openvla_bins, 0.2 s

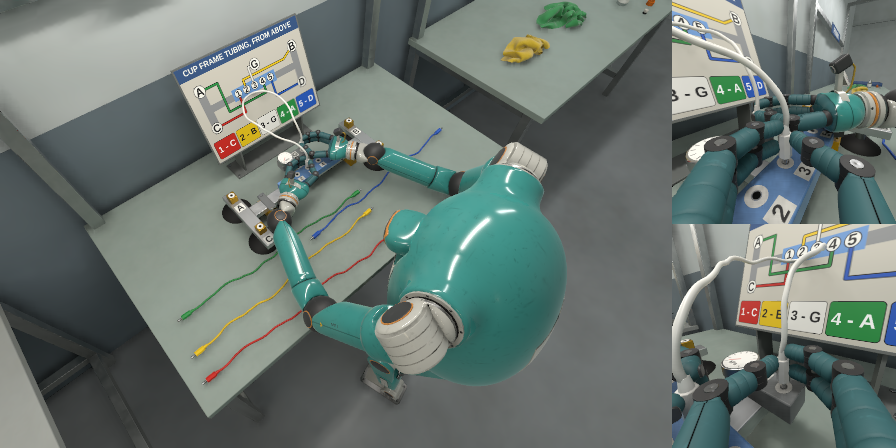R -105 -268 1253, -97 -18 14, 23 -83 50, 6, tips 0 -13 144, 12 8 146, -12 11 146. L -96 -196 1210, 28 -80 53, 96 26 -11, 6, tips 0 14 144, 12 -8 146, -12 -11 147. Base. Camera 1040, 1 -53 -85

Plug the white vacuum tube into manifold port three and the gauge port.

128 128 128 128 128 128 0 128 128 128 128 128 128 128 128 128 128 128 128 128 128 128 0 128 128 128 128 128 128 128 128 128 128 128 128
